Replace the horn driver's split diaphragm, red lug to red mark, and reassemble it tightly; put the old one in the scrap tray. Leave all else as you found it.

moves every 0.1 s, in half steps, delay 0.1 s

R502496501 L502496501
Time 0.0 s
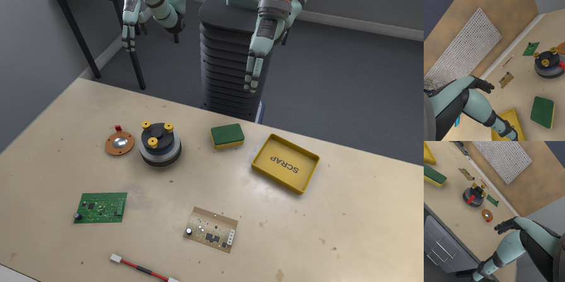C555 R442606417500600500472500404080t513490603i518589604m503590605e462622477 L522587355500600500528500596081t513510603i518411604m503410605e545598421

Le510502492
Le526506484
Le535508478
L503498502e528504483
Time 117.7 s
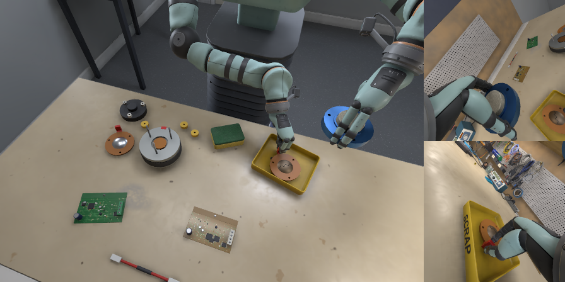C555 R550645342501599483521483404000t514530605i514548606m505538552e479601408 L561584316499600499563501578081t512509604i517411604m503413606e634572367

Rt500498500i500502500
Rt500497500i500503500
Rt500493500i500507500m500499504
Rt499494500i499507500
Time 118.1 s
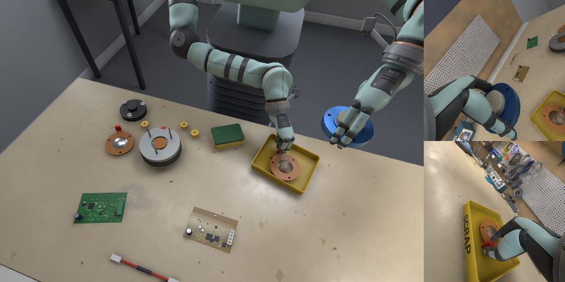C555 R550645342501599483521483404004t514527605i514550606m505538552e479601408 L561584316499600499563501578081t512509604i517411604m503413606e634572367

Rm500499507
Rm500500504
hold
Rm500500502
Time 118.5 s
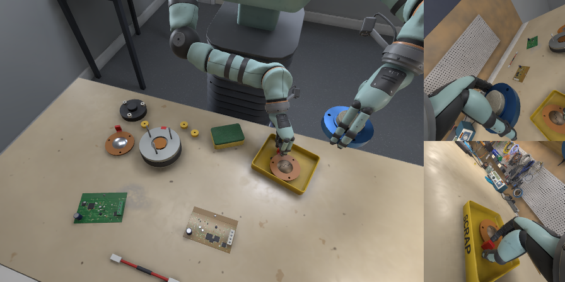C555 R550645342501599483521483404012t513522605i513557606m505537559e479601408 L561584316499600499563501578081t512509604i517411604m503413606e634572367

Rm500500502
hold
Rm500500502
Rm500500502
R498486503
R498466503
R499446502
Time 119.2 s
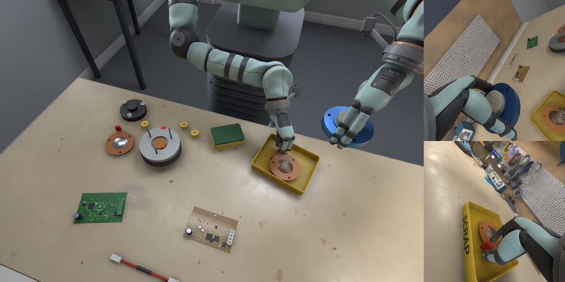C555 R550643342501599483521483404012t513522605i513557606m505536562e479601408 L561584316499600499563501578081t512509604i517411604m503413606e634572367

R499428502
R489416505e488484485
R474410506497500501500e476484486
R446426509e455494499
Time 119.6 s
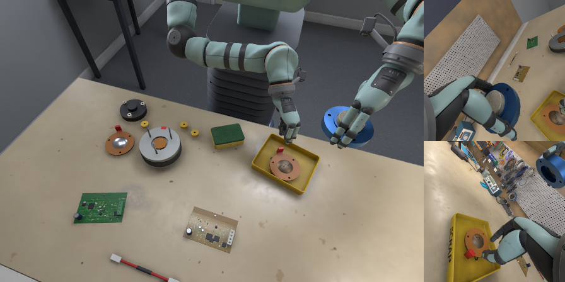C555 R549627342501599483521483404012t513522605i513557606m505536562e477599406 L561584316499600499563501578081t512509604i517411604m503413606e634572367

R414460516498500499500e427506515
R394486520498500499500e408510529
R388496518e403506536
R388500518498500499500e404500541
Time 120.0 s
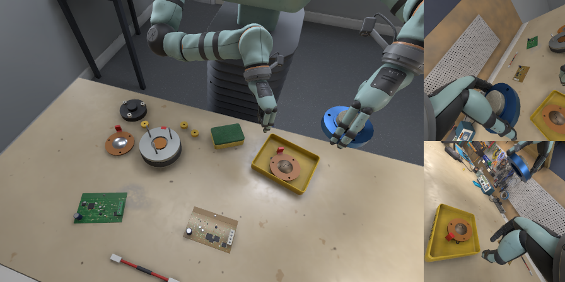C555 R530620345502598481521481404012t513522605i513557606m505536562e462600409 L561584316499600499563501578081t512509604i517411604m503413606e634572367

R390500520e405494547
R390498520e407486551
R390498520e412480554
R392500521498502499500e416474559
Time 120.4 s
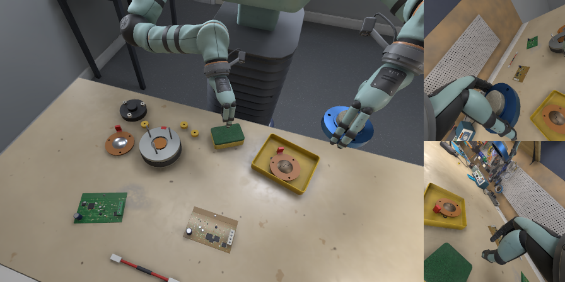C555 R506620349503598480521480404012t513522605i513557606m505536562e441599419 L561584316499600499563502578081t512509604i517411604m503413606e635572367

R392500521
R390498520
R390498520499500502500
R393498519497500501500
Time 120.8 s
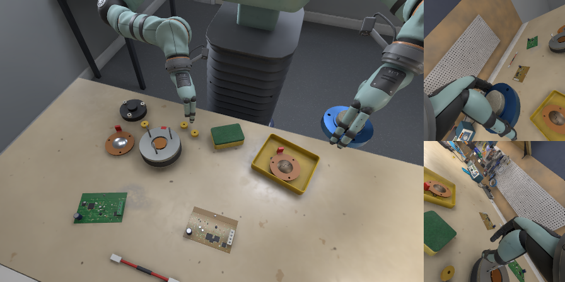C555 R482620353503598479520479404012t513522605i513557606m505536562e424592433 L561584316499600499563502578081t512509604i517411604m503413606e635572367

R391498518498500499500
R391498518
R393496519498500499500
R393498519
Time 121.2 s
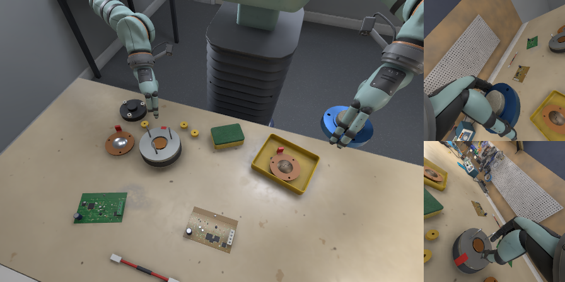C555 R458620356504597478520478405012t513522605i513557606m505536562e411581448 L561584316499600499563501578081t512509604i517411604m503413606e635572367

R393498519
R394502517498500499500
R397512520
R419536515
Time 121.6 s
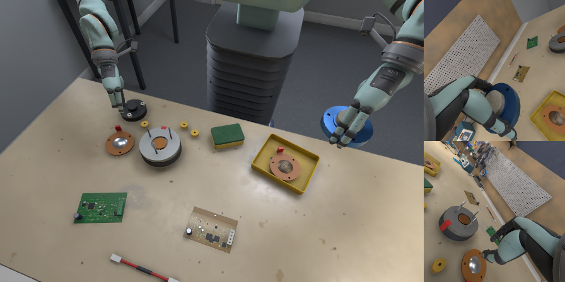C555 R434621360505597477520476405012t513522605i513557606m505536562e405567459 L561584316499600499563501578081t512509604i517411604m503413606e634572367

R454568507497500501500
R482576505
R496560502
R502534501
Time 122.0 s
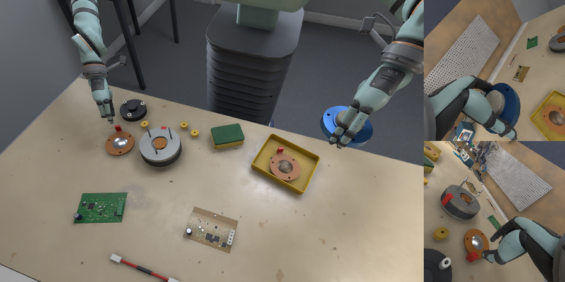C555 R425635361505597476520475405012t513522605i513557606m505536562e405568460 L561584316499600499563501578081t512509604i517411604m503413606e634572367

hold
R502500504
hold
hold
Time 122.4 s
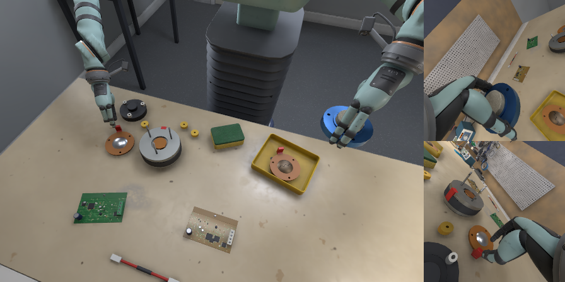C555 R425638362505597476520475405012t513522605i513557606m505536562e406571460 L561584316499600499563501578081t512509604i517411604m503413606e634572367

hold
hold
hold
R504496501
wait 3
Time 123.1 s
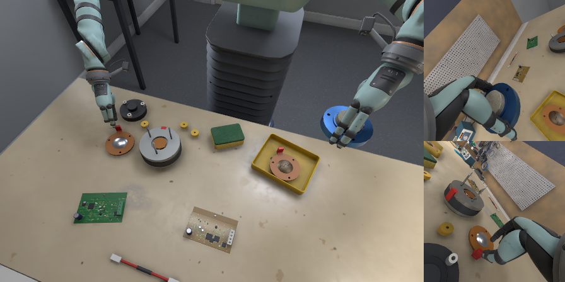C555 R425638361505597476520475405012t513522605i513557606m505536562e406572460 L561584316499600499563501578081t512509604i517411604m503413606e634572367

R503510502
R503522502
R503522502498502499500
R504520501
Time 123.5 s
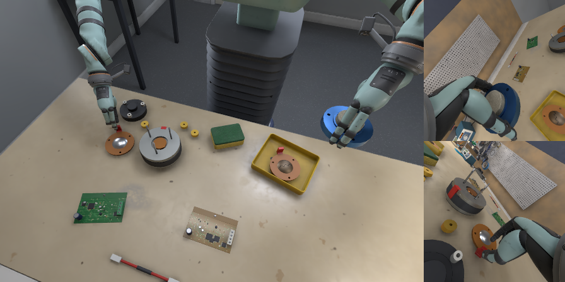C555 R425642361505597476520475405012t513522605i513557606m505536562e407573459 L561584316499600499563501578081t512509604i517411604m503413606e634572367

R502516501500500500500
R501512503
R502506501
R502500501
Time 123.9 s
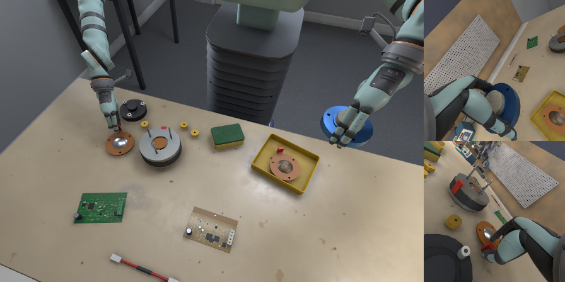C555 R426646361505597476520475405012t513522605i513557606m505536562e408576459 L561584316499600499563501578081t512509604i517411604m503413606e634572367

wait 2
Rt500506500i500494500 Lt500467502i500522504
hold
Rt499506500i500493500
Rt500506500i501493500
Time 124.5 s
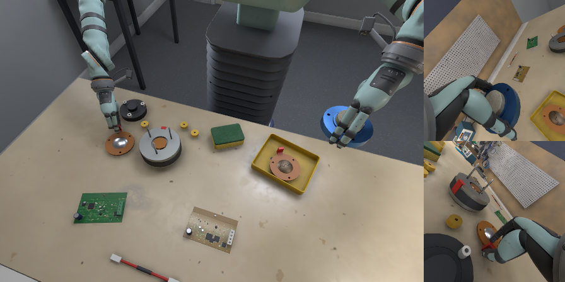C555 R426646361505597476520475405007t513525605i513553606m505536562e408576459 L561584316499600499563501578081t512509604i518411604m503413606e634572367

Rt500506500i501493500
Rt500506499i501493499
Rt500503499i500496499
Rt500507497i501493497m500500499
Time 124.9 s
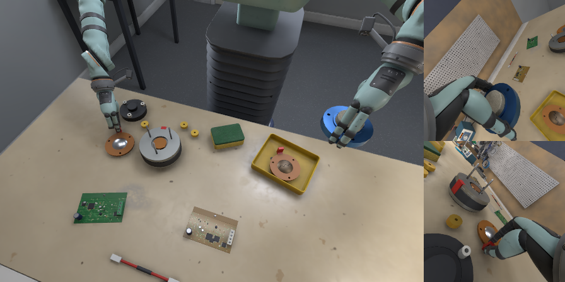C555 R426646361505597476520475405000t513530605i513548606m505536562e408576459 L561584316499600499563501578081t511509604i519411604m504413606e634572367

Rt501511496i502489496m500500497
Lt502467503i498521504
Ri502489496m500500497
Rm500500497
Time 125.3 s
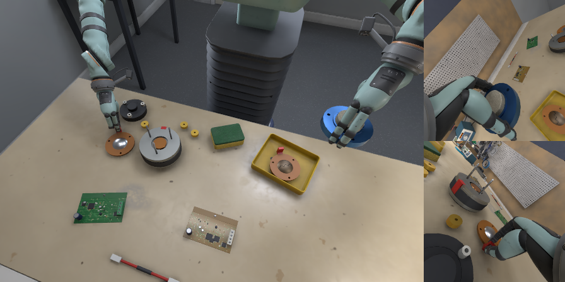C555 R426646361505597476520475405000t513531605i514547606m505536560e408576459 L561584316499600499563501578081t511509604i518411604m504413606e634572367

hold
hold
R502482501m500500497
R501466503
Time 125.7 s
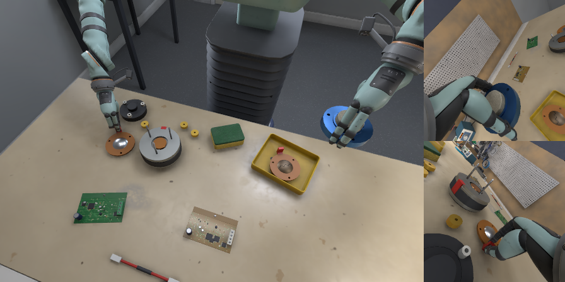C555 R426645361505597476520475405000t513531605i514547606m505536557e408576459 L561584316499600499563501578081t512509604i518411604m503413606e634572367

R501452503500504500500
R503440502500508500500m500500498
R503426502500512500500
R504416501500514500500
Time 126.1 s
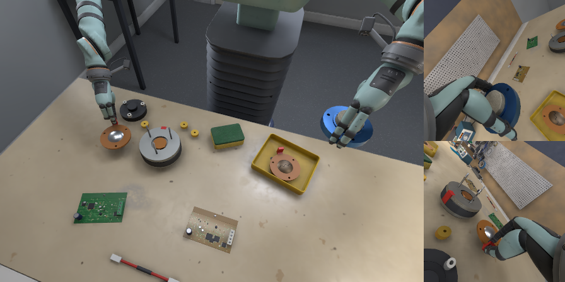C555 R426634361504597476516475404000t513531605i514546606m505537554e407573461 L561584316499600499563501578081t512509604i518411604m503413606e634572367

R514414500500514500500m500501499
R530422499500516500500
R552446494500516500500
R574468490498516499500
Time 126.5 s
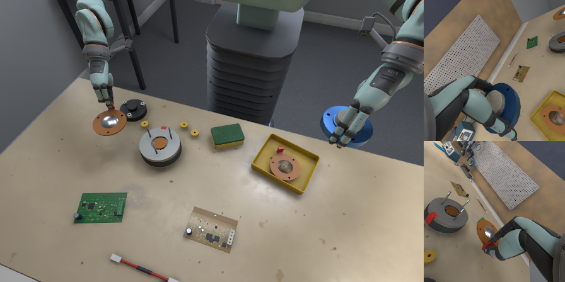C555 R430618361501597476504476403000t513531605i514546606m505537553e406569464 L561584316499600499563501578081t512509604i518411604m503413606e634572367

R583482488498516499500
R584492490500514500500
R586496491500514500500
R584498490500514500500
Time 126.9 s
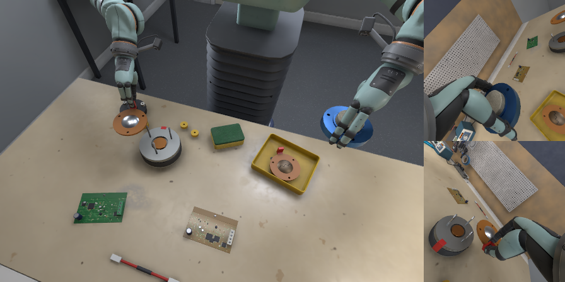C555 R448615358498597475493475403000t513531605i514546606m505538553e410580456 L561584316499600499563501578081t512509604i518411604m503413606e634572367

R579504491500512500500
R565508493499512502500
R537516499 Lt502467503
R512520501500502500500
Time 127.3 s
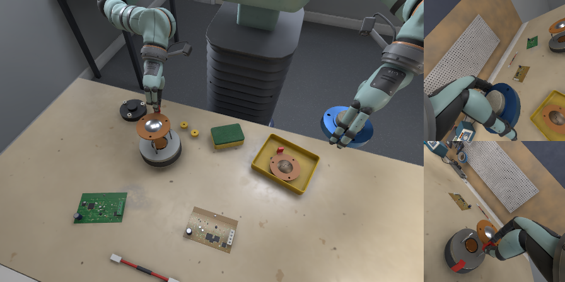C555 R463617356496597475484475405000t513531605i514546606m505538553e419593445 L561584316499600499563501578081t512509604i518411604m503413606e634572367

R501514503
hold
hold
Rt502511497
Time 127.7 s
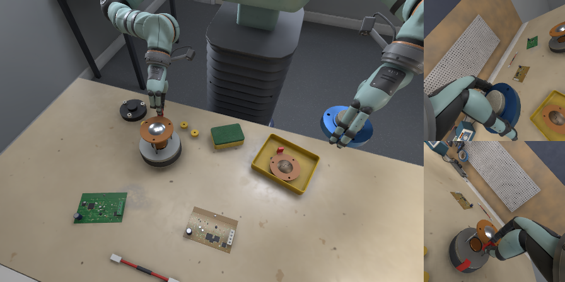C555 R464620356496597475484475405000t513531605i514546606m505538553e421596445 L561584316499600499563501578081t513509604i518411604m503413606e634572367

hold
hold
hold
R496498502
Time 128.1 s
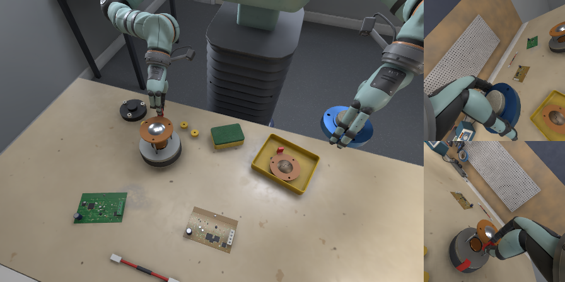C555 R464620356496597475484475405000t513531605i514547606m505538553e421595445 L561584316499600499563501578081t513509604i518411604m503413606e634572367

hold
hold
hold
R502500501502502501500
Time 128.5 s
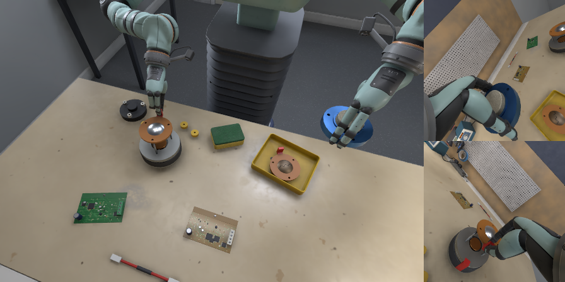C555 R463620356496597475484475405000t513531605i514547606m505538553e421595445 L561584316499600499563501578081t513509604i518411604m503413606e634572367

R502504501503502499500
R502504501503502499500
R501502503
R501502503
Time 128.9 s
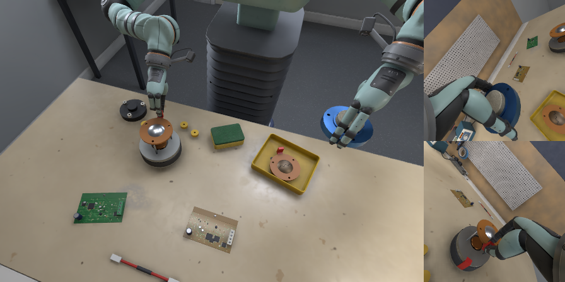C555 R464621356495597477482477404000t513531605i514547606m505538553e422596445 L561584316499600499563501578081t513509604i518411604m503413606e634572367

R501502503
R500502500
R500504500
R501504503
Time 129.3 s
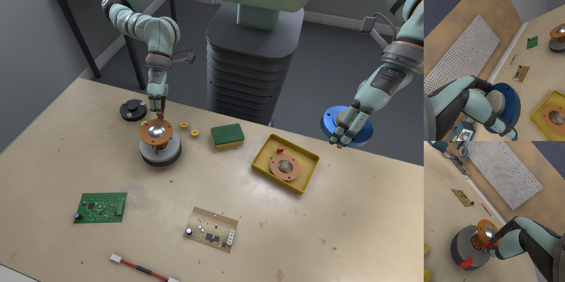C555 R464622355495597477482477404000t513531605i514547606m505538553e422596445 L561584316499600499563501578081t513509604i518411604m503413606e634572367

R501504503
R501502503 Lt500467503
hold
hold
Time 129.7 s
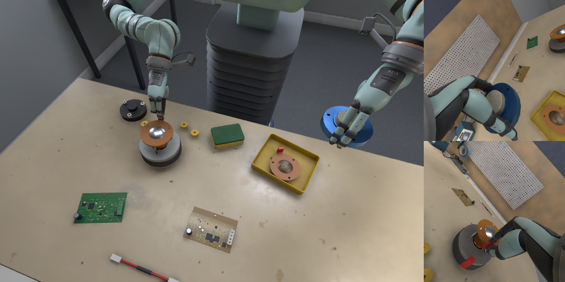C555 R464624356495597478482477404000t513531605i514547606m505538553e422597445 L561584316499600499563501578081t513509604i518411604m503413606e634572367

R499506502
R499516502500498500500
R501518503e498500503
R501516503e499500502
